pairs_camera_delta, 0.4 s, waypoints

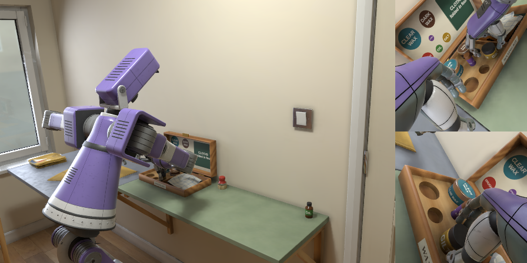R -195 243 1853, 22 90 38, 5 -40 92, 48, tips 15 15 125, 24 78 125, 7 78 126, -10 41 66. L -379 171 1900, 6 97 24, -96 12 -25, 46, tips 15 -16 124, 24 -77 125, 6 -77 125, -10 -40 66. Base. Camera 730, -6 -97 -24

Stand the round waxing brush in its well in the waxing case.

R: position x=+5 y=-32 z=-13 grip=+1 thumb thumb_x=+0 thumb_y=+0 thumb_z=+0 index index_x=+0 index_y=+0 index_z=+0 middle middle_x=+0 middle_y=+1 middle_z=+0 ring ring_x=+0 ring_y=+0 ring_z=+0 | L: position x=+36 y=+1 z=-14 rotation rx=+0.2 ry=+0.2 rz=-0.1 grip=-1 thumb thumb_x=+0 thumb_y=+0 thumb_z=+0 index index_x=+0 index_y=+0 index_z=+0 middle middle_x=+0 middle_y=+0 middle_z=+0 ring ring_x=+0 ring_y=+0 ring_z=-1 | base forward=+0 left=+0 turn_left=+0.0
